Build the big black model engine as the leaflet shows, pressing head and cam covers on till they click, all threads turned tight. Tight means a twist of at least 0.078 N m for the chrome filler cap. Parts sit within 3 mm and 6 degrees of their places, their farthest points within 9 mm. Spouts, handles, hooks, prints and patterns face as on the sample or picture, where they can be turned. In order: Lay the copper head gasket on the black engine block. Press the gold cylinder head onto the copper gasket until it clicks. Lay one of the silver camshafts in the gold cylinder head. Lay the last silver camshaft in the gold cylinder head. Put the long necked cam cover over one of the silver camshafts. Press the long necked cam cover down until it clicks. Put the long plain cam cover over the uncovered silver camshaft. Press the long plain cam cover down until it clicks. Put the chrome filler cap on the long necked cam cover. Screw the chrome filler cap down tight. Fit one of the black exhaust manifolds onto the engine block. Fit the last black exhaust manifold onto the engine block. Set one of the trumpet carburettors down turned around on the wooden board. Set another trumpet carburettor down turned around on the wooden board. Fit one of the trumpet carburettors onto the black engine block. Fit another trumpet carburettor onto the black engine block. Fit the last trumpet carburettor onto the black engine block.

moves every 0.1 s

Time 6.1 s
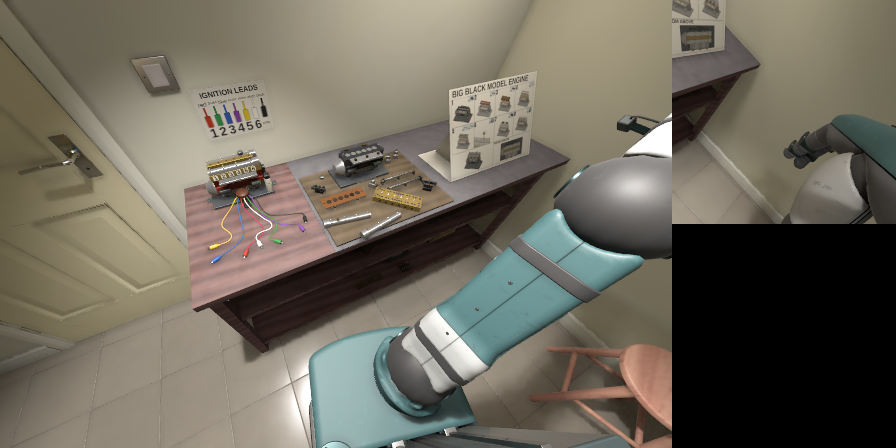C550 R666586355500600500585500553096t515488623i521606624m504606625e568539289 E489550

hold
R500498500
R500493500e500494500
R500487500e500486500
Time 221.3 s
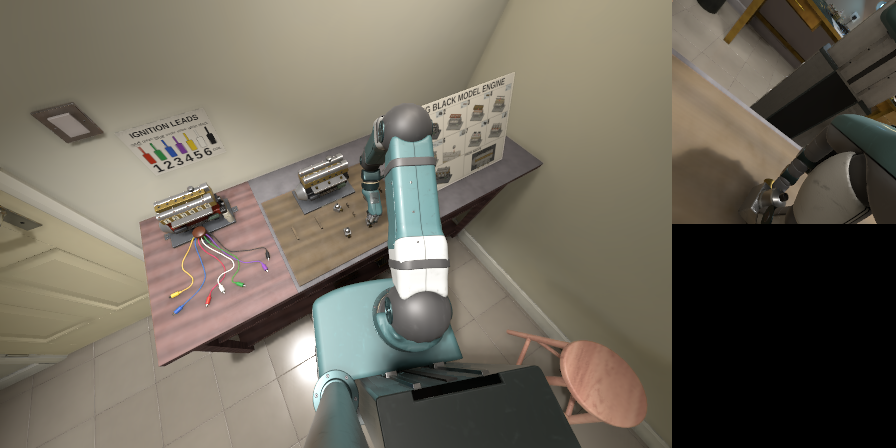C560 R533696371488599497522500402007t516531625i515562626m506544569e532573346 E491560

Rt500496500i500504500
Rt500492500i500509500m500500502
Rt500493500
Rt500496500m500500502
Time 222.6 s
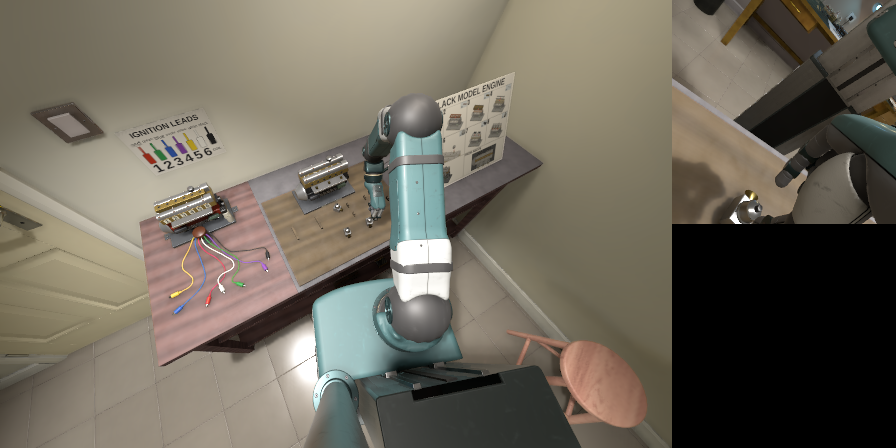C560 R534686371488599497521500402019t515523625i515571626m506543574e533566342 E491560

hold
hold
hold
R493501501505495503500t500499500i500501500
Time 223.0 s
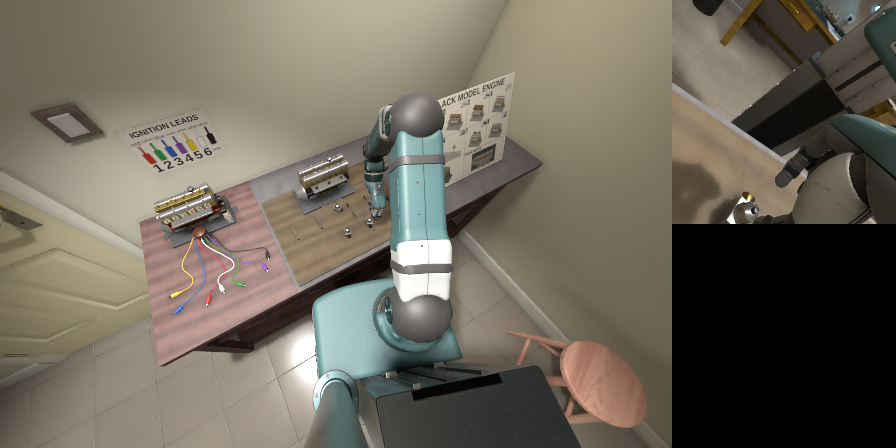C560 R534685371488599498521500402019t515523625i515571626m506543574e534565342 E491560

R484501502509488506500
R474501502514481509500
R469502502517477511500
R466502501519474511500
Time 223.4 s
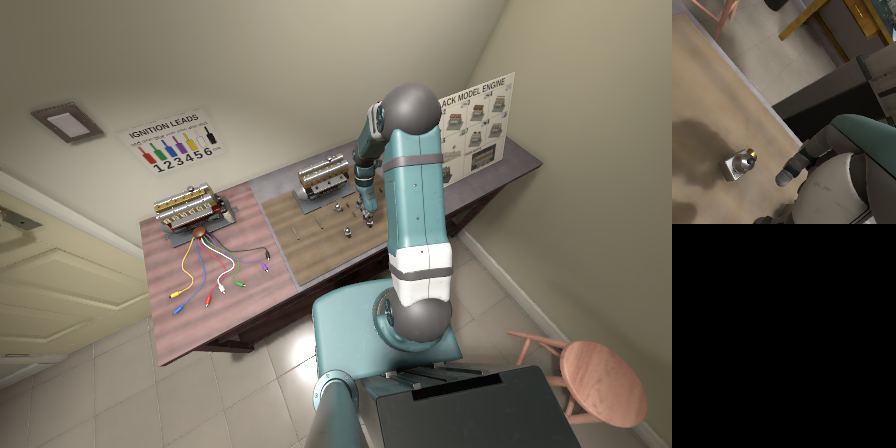C560 R522686373473595513546524415020t515522625i515572626m506543574e529559337 E491560

R466502500519472511500
R466502499518472510500
R466502498518472509500
R465502497519472508500
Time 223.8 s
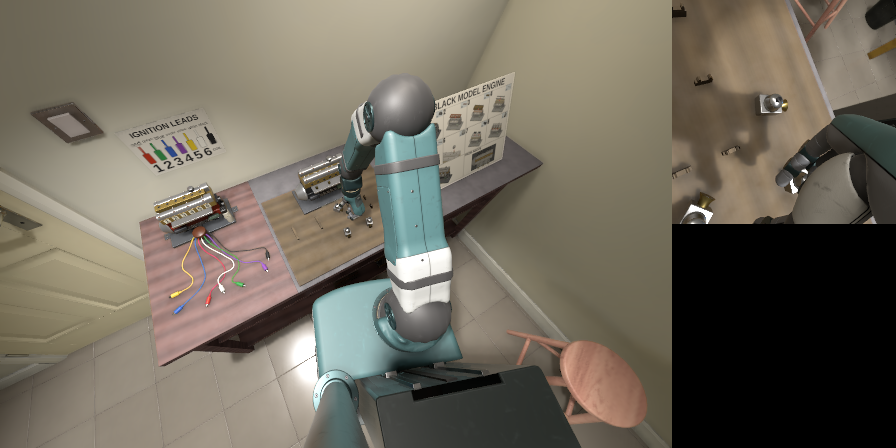C560 R506686373453585522569551449020t515522625i515572626m506543574e522552329 E491560

R465502496519471507500
R465502495519471506500
R465502494519471506500
R464503492520472505500
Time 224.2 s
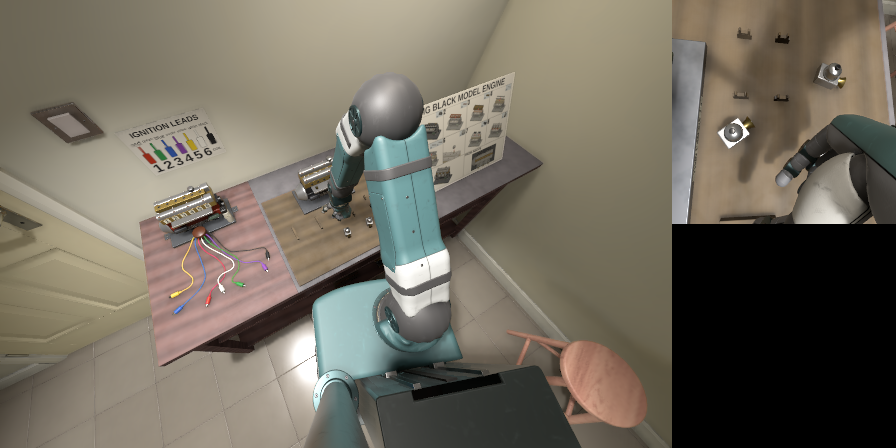C560 R491687370436574520575566497020t515522625i515572626m506543574e516549324 E491560

R463503490520472504500
R463502489520472504500
R462502488521472503500
R462503485522472503500
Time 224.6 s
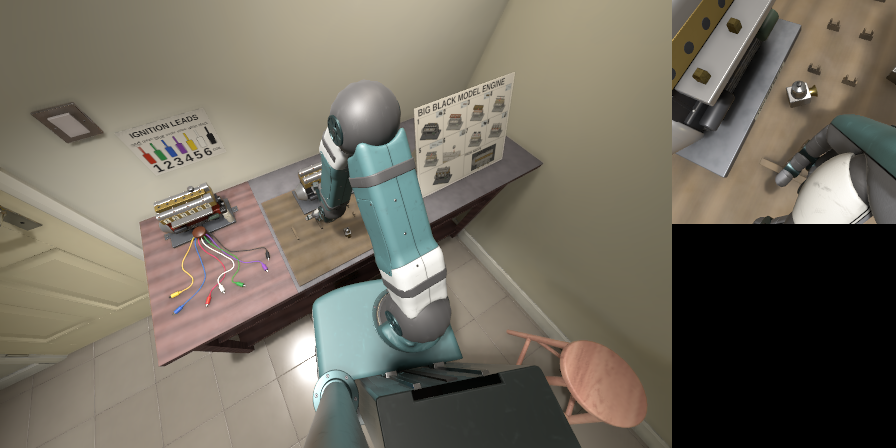C560 R475688366426566512564562545020t515522625i515572626m506543574e509551323 E491560

R462503484522473502500
R462502482523474502500
R462502481524474502500
R462502479524475502500
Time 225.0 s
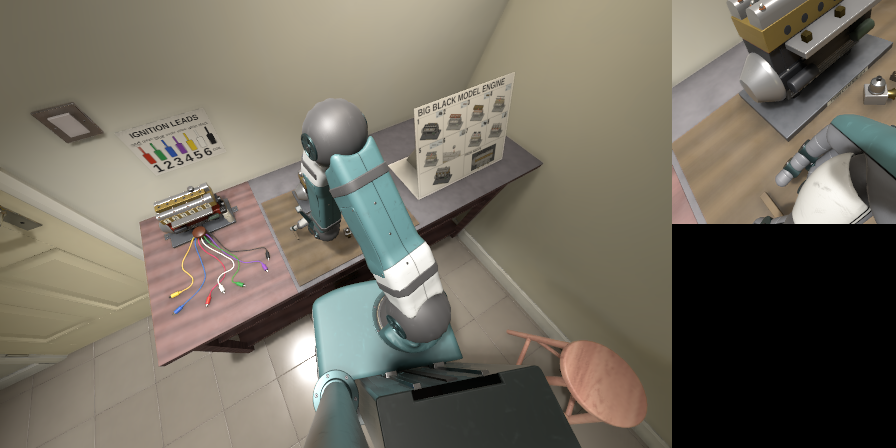C560 R460688358422562504537541583020t515522625i515572626m506543574e498557323 E491560

R463503477525476502500
R464503475525477502500
R467503475524479502500
R473502479520484502500
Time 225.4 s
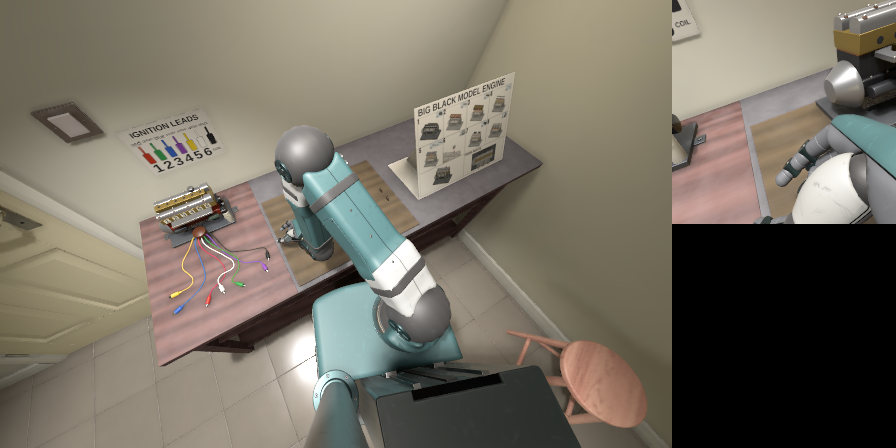C560 R446689348420560500507509599020t515522625i515572626m506543574e486568323 E491560

R481501484514489502500
R489500491507494502500
hold
hold
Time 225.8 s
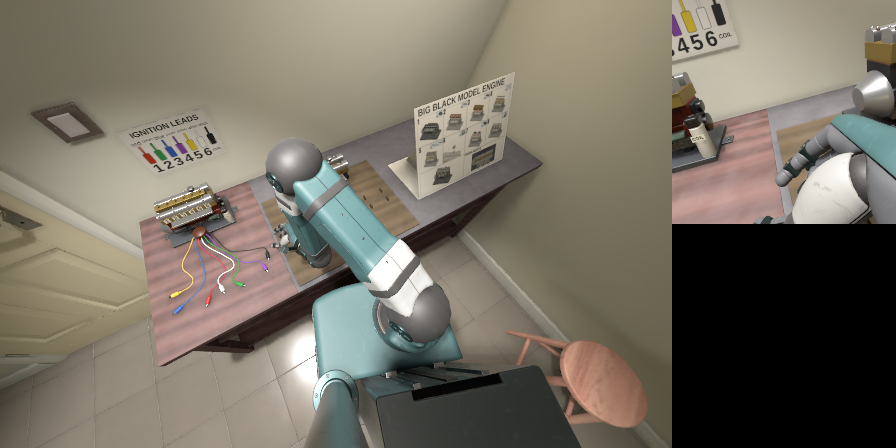C560 R442689345419559499499500600020t515522625i515572626m506543574e481573322 E491560

hold
R501500501500500500500
B500500496
B499500489
B498500479
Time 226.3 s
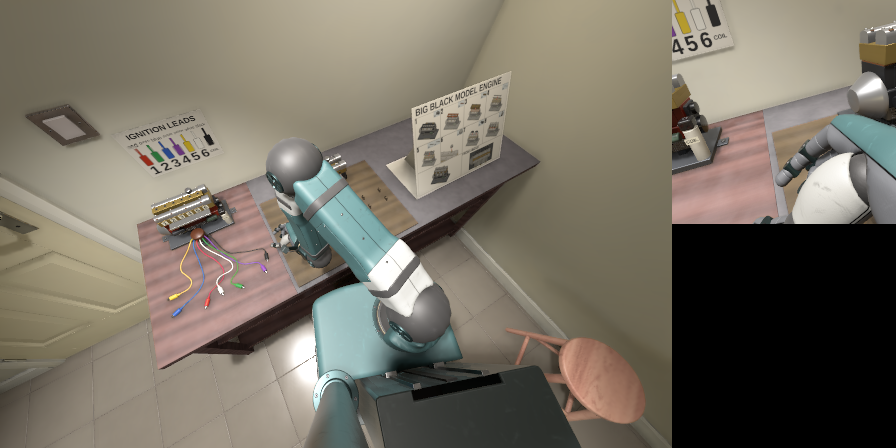C560 R442689345419559500500500600020t515522625i515572626m506543574e481573322 E491560

B498500470
B497500462
B497500455
R501500500 B496500447
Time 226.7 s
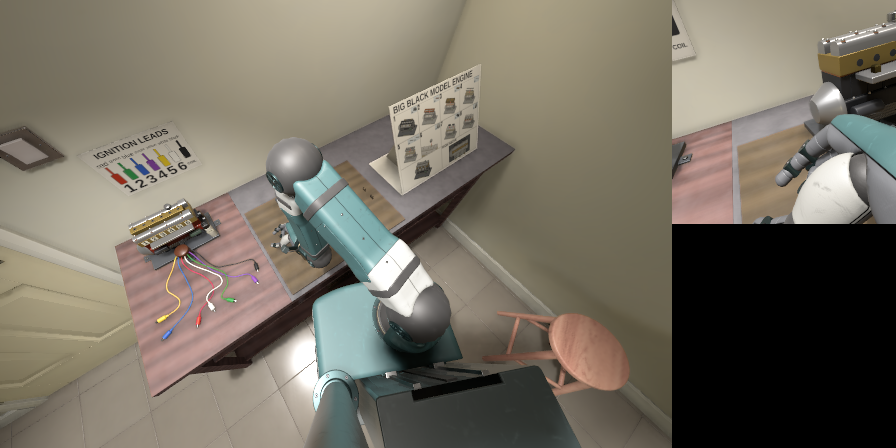C560 R442689346419559500500500600020t515522625i515572626m506543574e480573321 E491560

B495500440
R501500501 B495500434
B495500429
B494500424
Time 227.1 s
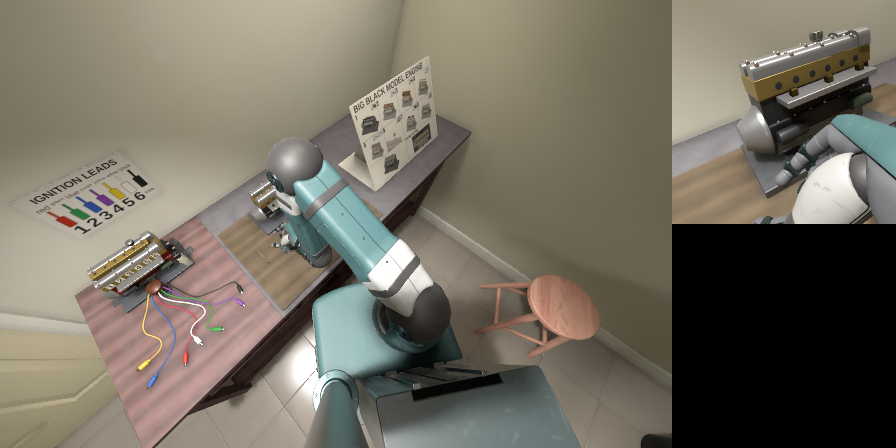C560 R443689346419559500500500600020t515522625i515572626m506543574e480573321 E491560

R501500501500500500500 B494500420
R501500500 B494500418
B494501415
B493501414
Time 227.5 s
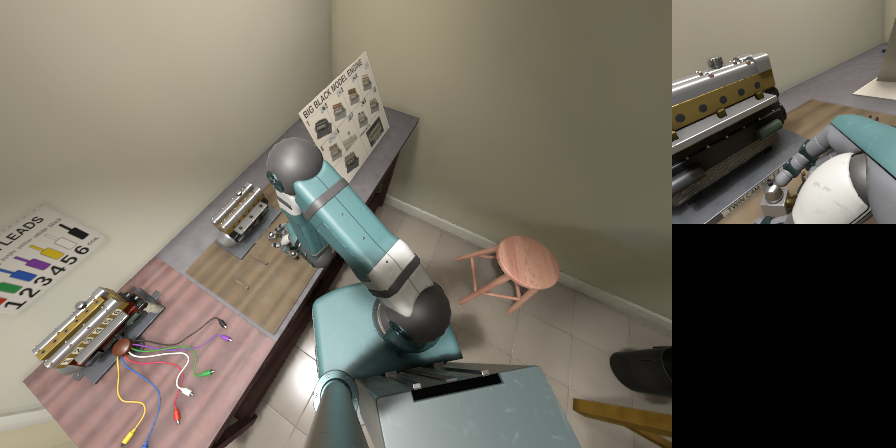C560 R443689346419559500500500600020t515522625i515572626m506543574e479573321 E491560

B493501413
B493500415
B494500416
B494500418
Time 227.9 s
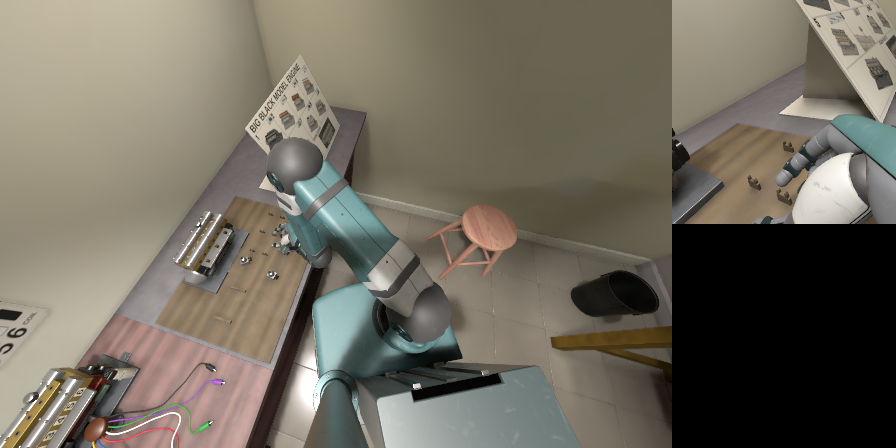C560 R443689346419559500500500600020t515522625i515572626m506543574e479573321 E491560

B494500420
B494500425
B495500430
B495500437
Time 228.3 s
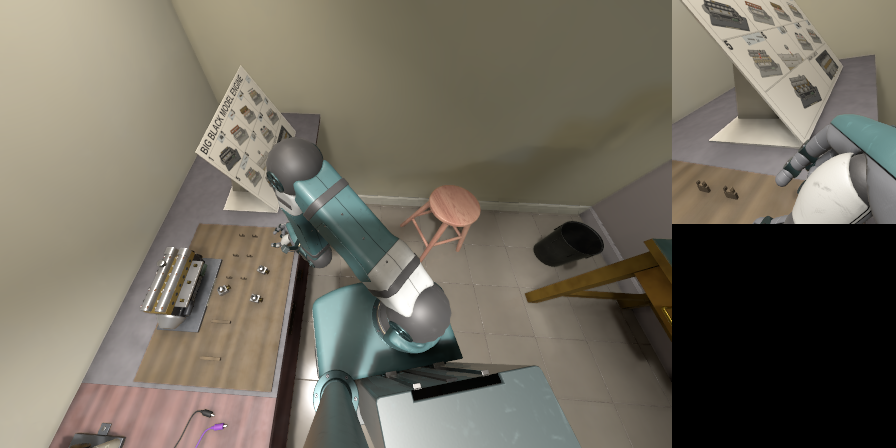C560 R443689346419559500500500600020t515522625i515572626m506543574e480573321 E491560

R500500500 B495500443
B496500449
B497500456
B497500465
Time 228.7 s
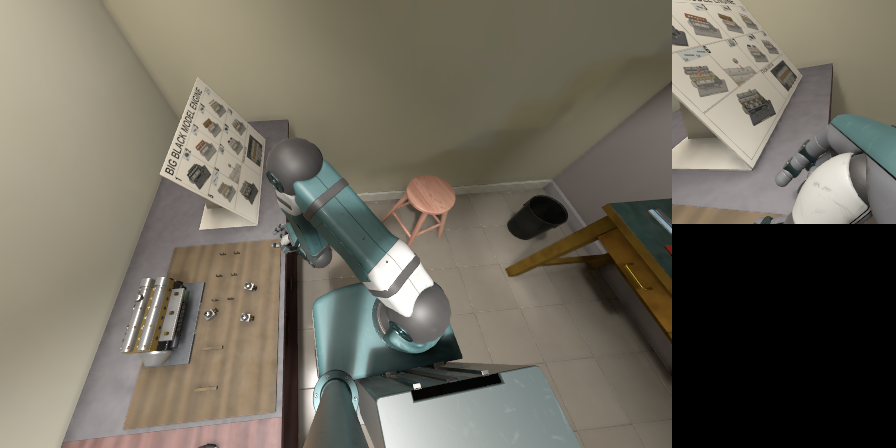C560 R443689346419559500500500600020t515522625i515572626m506543574e480573322 E491560

R500500500 B498500474
B498500482
R499500499 B499500491
B497500498
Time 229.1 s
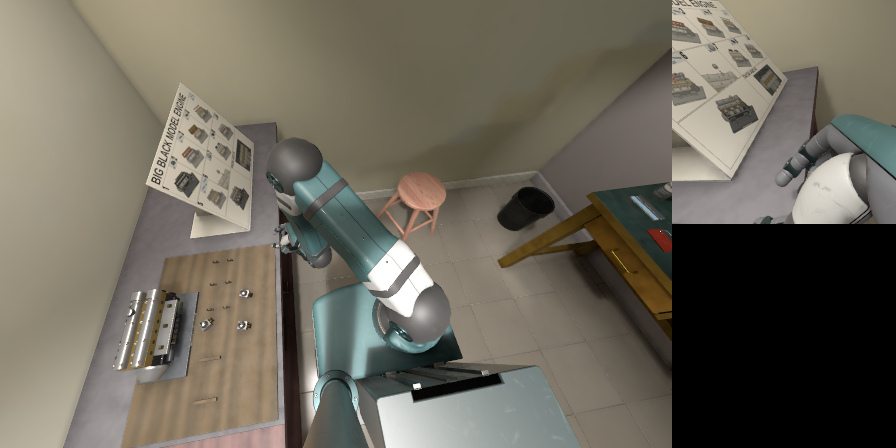C560 R442689345419559500499500600020t515522625i515572626m506543574e481573322 E491560

B490500501
B478500501
B467500500
B457500499
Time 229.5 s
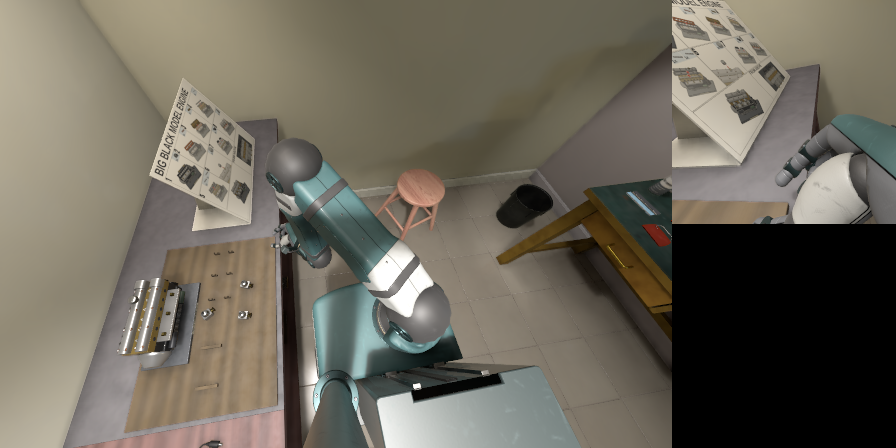C560 R442689345419559499499500600020t515522625i515572626m506543574e481573324 E491560

B449500498
B442500498
B436500499
B431500500
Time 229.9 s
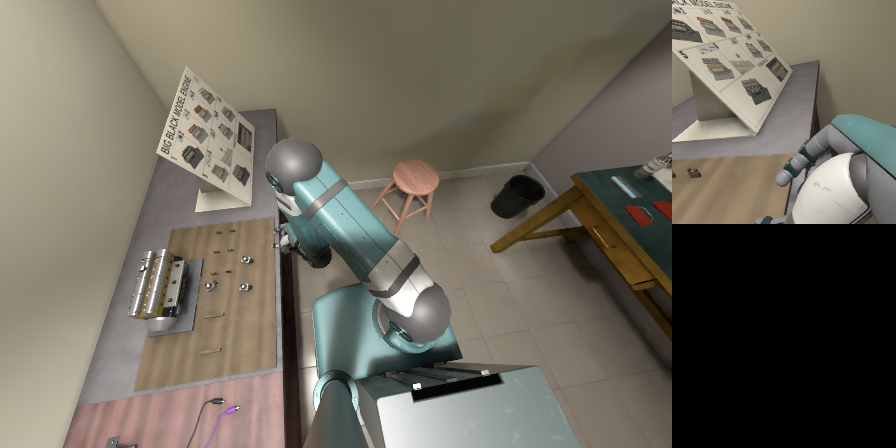C560 R442689345419559500499500600020t515522625i515572626m506543574e481573325 E491560

B430500500
B430500500
B431500500
B435500500
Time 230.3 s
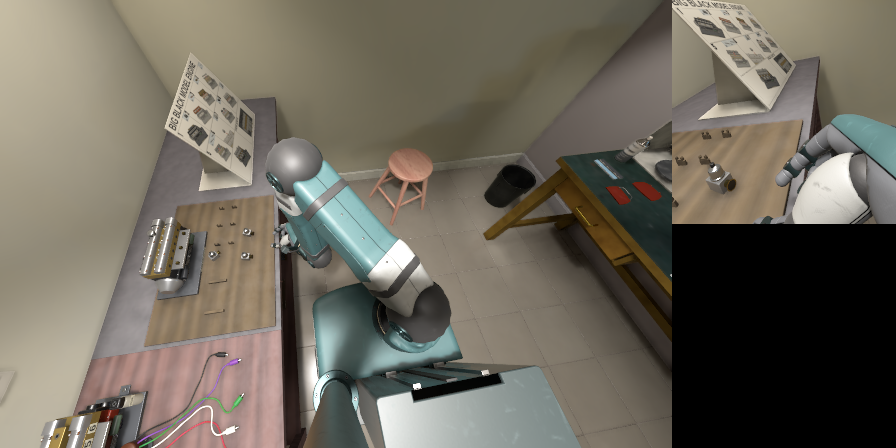C560 R442689345419559500499500600020t515522625i515572626m506543574e481573326 E491560

B441500500
B447500500
B456500500
B465500500
